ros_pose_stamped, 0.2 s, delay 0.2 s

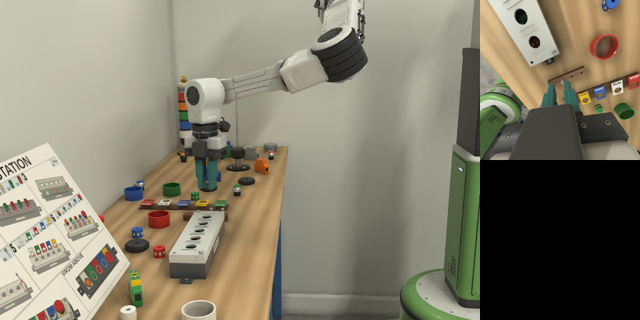R 668 242 106, 0 0 -100, 97 -23 0, 19. Base. Camera 435 1451 459, 12 -97 -23, -99 -12 -3
pose: {position: {x: 0.6684, y: 0.2418, z: 0.1062}, orientation: {x: -0.784, y: -0.620, z: -0.002, w: 0.001}}
gripper: {position: 0.0185}
base: {forward: 0.0000, left: 0.0000, turn_left: 0.000}

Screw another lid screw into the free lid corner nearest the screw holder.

pose: {position: {x: 0.6635, y: 0.2190, z: 0.0900}, orientation: {x: -0.648, y: -0.762, z: -0.001, w: 0.001}}
